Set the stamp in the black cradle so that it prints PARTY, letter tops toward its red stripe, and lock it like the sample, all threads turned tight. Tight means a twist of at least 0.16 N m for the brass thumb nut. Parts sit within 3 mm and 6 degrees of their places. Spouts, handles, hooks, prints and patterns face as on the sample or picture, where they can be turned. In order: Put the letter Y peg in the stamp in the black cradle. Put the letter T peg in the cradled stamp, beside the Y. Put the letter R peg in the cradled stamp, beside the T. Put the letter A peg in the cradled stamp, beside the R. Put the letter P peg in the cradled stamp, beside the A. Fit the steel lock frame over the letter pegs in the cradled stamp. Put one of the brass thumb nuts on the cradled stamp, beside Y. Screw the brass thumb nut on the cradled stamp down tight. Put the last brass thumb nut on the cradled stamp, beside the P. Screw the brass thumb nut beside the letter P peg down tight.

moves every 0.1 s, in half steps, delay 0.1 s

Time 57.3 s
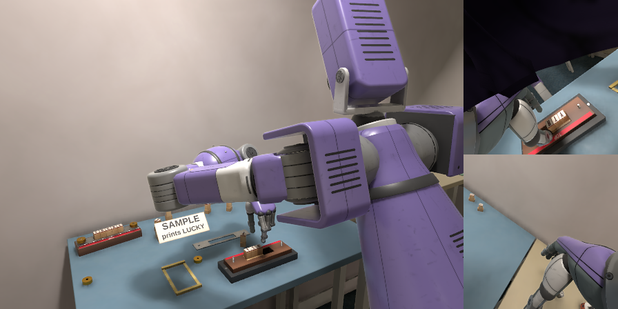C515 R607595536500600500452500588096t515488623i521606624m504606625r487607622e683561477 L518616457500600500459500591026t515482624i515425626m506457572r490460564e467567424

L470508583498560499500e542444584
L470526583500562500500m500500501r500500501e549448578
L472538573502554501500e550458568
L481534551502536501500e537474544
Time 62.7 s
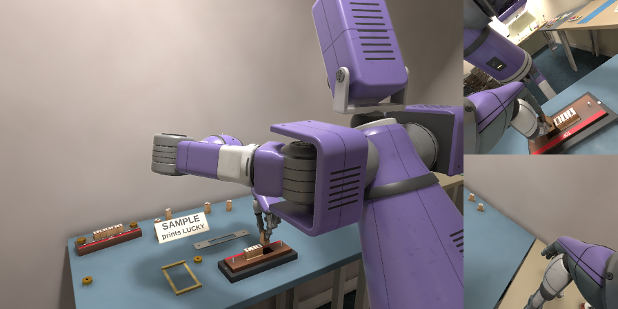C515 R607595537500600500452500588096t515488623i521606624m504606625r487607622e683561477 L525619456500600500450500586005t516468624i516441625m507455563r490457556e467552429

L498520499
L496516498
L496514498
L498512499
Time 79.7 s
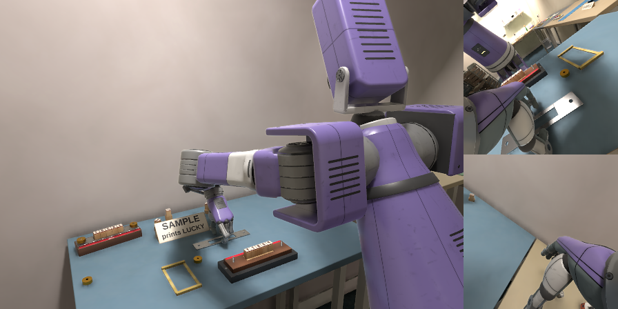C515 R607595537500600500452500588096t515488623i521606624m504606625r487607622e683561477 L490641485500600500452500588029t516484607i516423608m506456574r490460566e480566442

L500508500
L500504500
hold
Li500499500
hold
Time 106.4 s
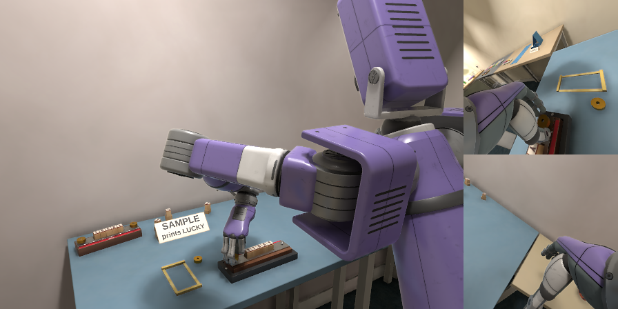C515 R616595521500600500451500587096t515488623i521606624m504606625r487607622e692561462 L502627443500600500533500594031t515477624i524431625m506430625r490460564e477547413

Lr500500502
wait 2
L500492500500484500500
L500484500500464500500
L500488500500436500500e489502481
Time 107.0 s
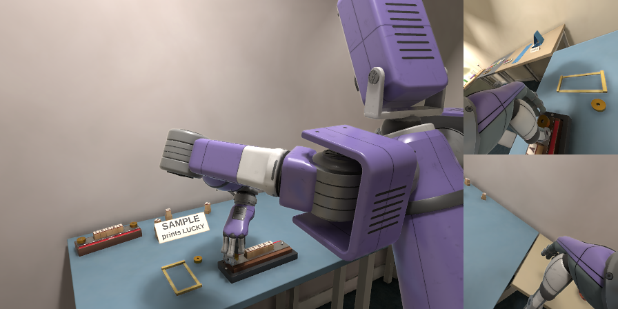C515 R616595521500600500451500587096t515488623i521606624m504606625r487607622e692561462 L502626443500600500525500597031t515476624i524431625m506430625r490460566e477547412

L500498500500412500500e483506470
L500500500501402498500
L500500500501398498500e476510451
L498500499500400500500
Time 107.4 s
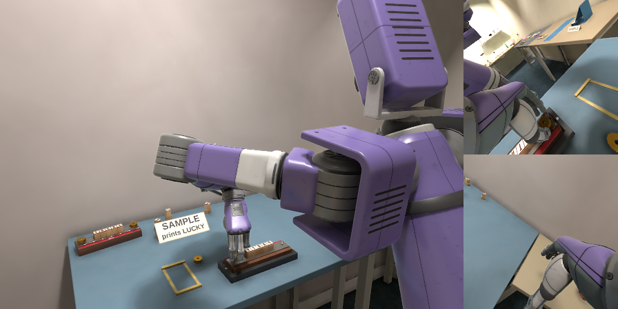C515 R616595521500600500451500587096t515488623i521606624m504606625r487607622e692561462 L502625443500600500460500592031t515476624i524431625m506430625r490460566e472549404

L498500499500400500500e475504435
L500502500500402500500
L500500500500398500500
L501500498501402498500e482498412
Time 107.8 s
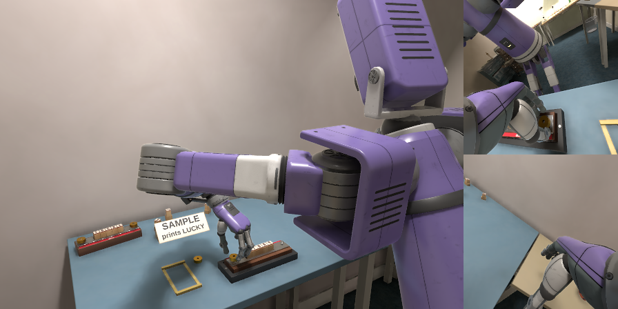C515 R616595521500600500451500587096t515488623i521606624m504606625r487607622e692561462 L501625443499600500411500546031t515476624i524431625m506430625r490460566e468550392

L501500498503402499500
L501500498502400501500
L498498499500402500500e499494413
L500500500500410500500
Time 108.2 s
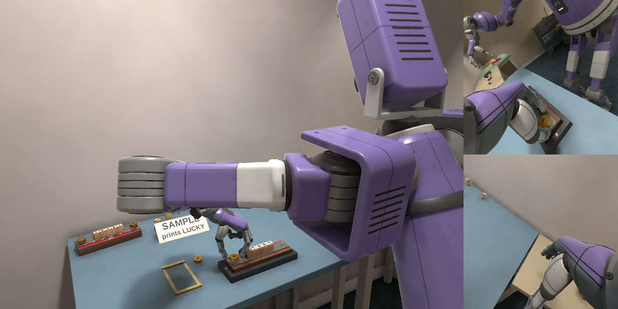C515 R616595521500600500451500587096t515488623i521606624m504606625r487607622e692561462 L501626443499600499407499463031t515476624i524431625m506430625r490460566e466549369

L501500498502420501500
L501500498502426501500
L503500499501432498500
L502500501501436498500
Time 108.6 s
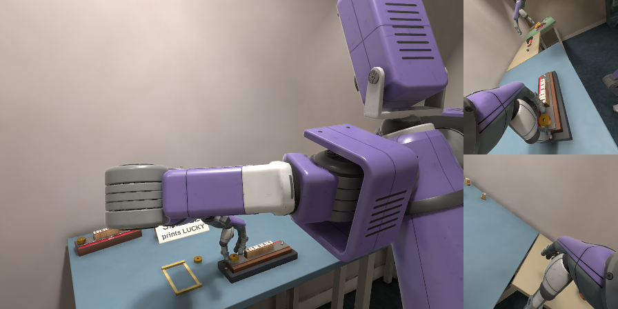C515 R616595521500600500451500587096t515488623i521606624m504606625r487607622e692561462 L501625443499600500444499417031t515476624i524431625m506430625r490460566e467549358

L500500500500434500500
L500500500500434500500
L500500500500432500500
L499500502500426500500
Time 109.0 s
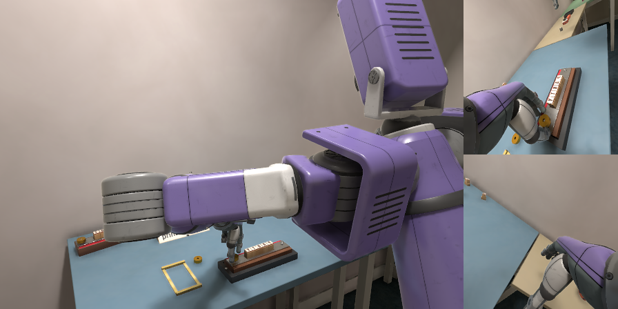C515 R616595521500600500451500587096t515488623i521606624m504606625r487607622e692561462 L502626442500600499491499400031t515476624i524431625m506430625r490460566e467552356

L498500504502412501500e492510554
L498498504502402501500
L499498502502398501500
L500500500500398500500e506522620
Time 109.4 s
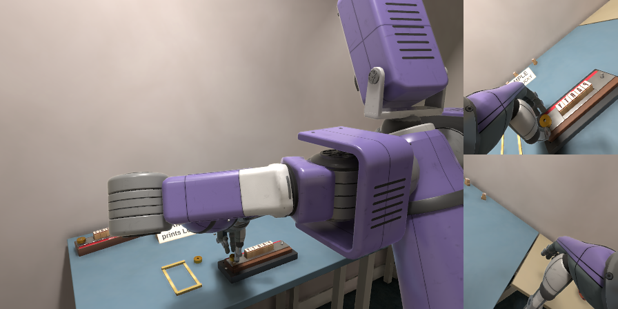C515 R616595521500600500451500587096t515488623i521606624m504606625r487607622e692561462 L502625443501600500556500417031t515476624i524431625m506430625r490460566e466555371

L499502502497400501500
L499502502497410501500
L501510498497434501500
L501514498499460502500t500496500i500505500m500504500e514516542
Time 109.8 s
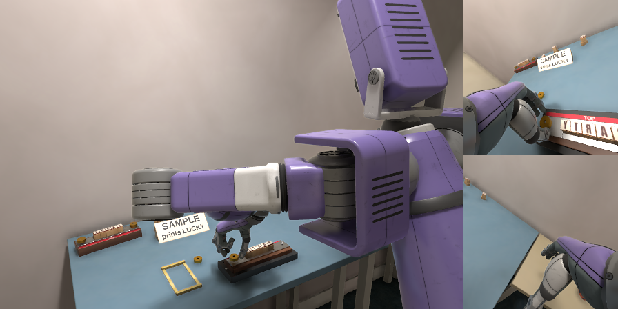C515 R616595521500600500451500587096t515488623i521606624m504606625r487607622e692561462 L502626443501600501596500472031t515476624i524431625m506430625r490460566e469561391

L500510500499480502500
L500504500t500496500i500505500m500504500
Lt500501500i500505500m500504500
L500502500500508500500i500505500m500504500
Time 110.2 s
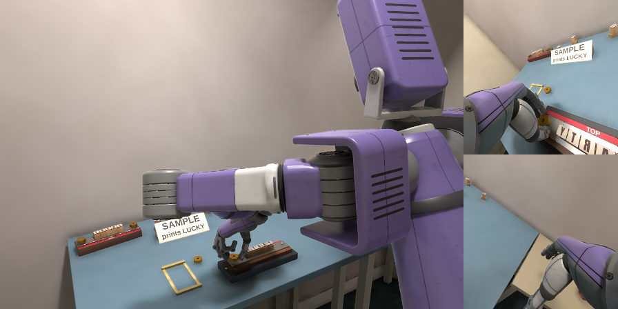C515 R616595521500600500451500587096t515488623i521606624m504606625r487607622e692561462 L502627443500600500599500485023t515473624i524436625m506434625r490460566e470562394

L499502502500522500500i499501500m500504500
L500500500498544499500m500505500
L501500498498572499500m500505500
L501500498500592500500t500496499i500504499m500501499e481470405
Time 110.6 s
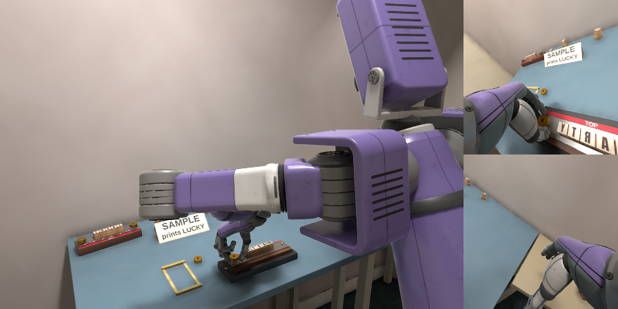C515 R616595521500600500451500587096t515488623i521606624m504606625r487607622e692561462 L501628443500600500592500462022t515475624i523437626m506439625r490460566e467560386

L500500500501602498500t501492498i500506498m500501498r500500498
L502500501501602498500t501488498i499509498m500503498r500500497
L503498499501600498500i499508498e504474402
L502500496500598500500t501491498r500500497
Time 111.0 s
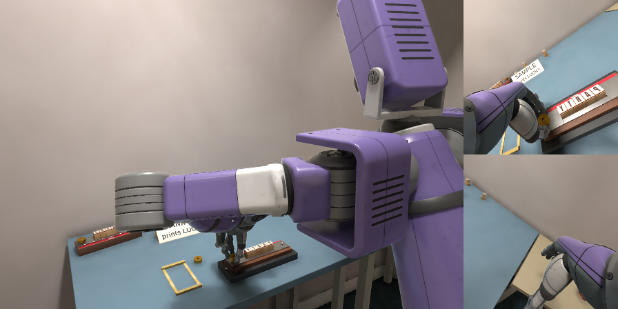C515 R616595521500600500451500587096t515488623i521606624m504606625r487607622e692561462 L501628443500600499541500409017t515471624i524437626m506439624r490460564e466553363

L502500496501586498500i499509497r500500497
L502500496499572497500t501493498i498510497
L502500496499566497500m499505498r500500497
L501502498499562497500e496476514
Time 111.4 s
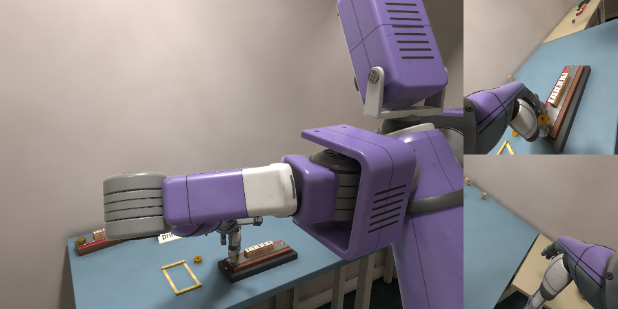C515 R616595521500600500451500587096t515488623i521606624m504606625r487607622e692561462 L501628443499600500479500402017t514470624i524437626m506439625r490460561e467550357

L501502498498560499500t502493498r500499497e496484522
L499500497498558499500e498506519
L499500497498566499500e497520521
L502500496498574499500t502492498r500499499
